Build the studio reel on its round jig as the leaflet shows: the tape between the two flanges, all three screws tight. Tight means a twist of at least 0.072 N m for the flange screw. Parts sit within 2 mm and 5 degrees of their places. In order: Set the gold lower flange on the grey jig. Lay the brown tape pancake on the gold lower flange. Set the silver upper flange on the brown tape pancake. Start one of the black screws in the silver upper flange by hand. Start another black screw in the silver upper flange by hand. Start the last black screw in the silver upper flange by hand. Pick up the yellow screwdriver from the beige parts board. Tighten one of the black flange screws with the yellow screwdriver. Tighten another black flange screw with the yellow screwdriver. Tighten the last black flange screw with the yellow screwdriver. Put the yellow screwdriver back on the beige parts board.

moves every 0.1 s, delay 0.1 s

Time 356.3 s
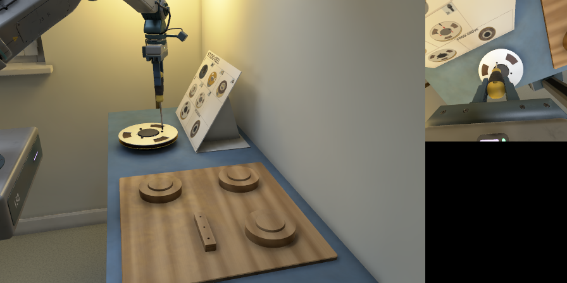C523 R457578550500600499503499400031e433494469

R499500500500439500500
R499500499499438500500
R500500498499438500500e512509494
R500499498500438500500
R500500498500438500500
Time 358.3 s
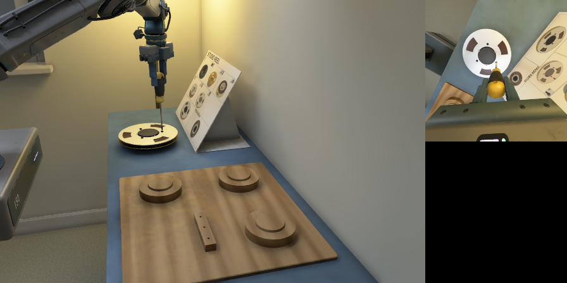C523 R457578549500600500558499581031e445502463

R500505500500505500500
R500503501500515500500
R500504501500526500500e499500502
R500504501500542500500e497498502
R500504501501553500500
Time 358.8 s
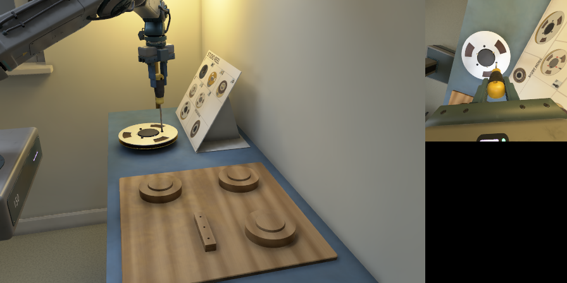C523 R456579549501600500577500564031e444503464

R500504501501560500500
R500504501500562500500
R500504502500562500500
R500504501500562500500e491494505
R500504501501563500500e492494504
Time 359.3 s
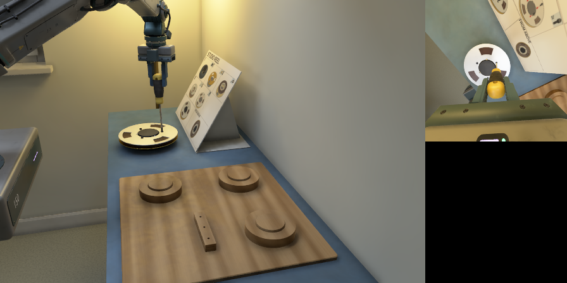C523 R456579549500600499595500468031e440499466

R501504501501559500500
R501504501500540500500
R500504501500519500500
hold
hold
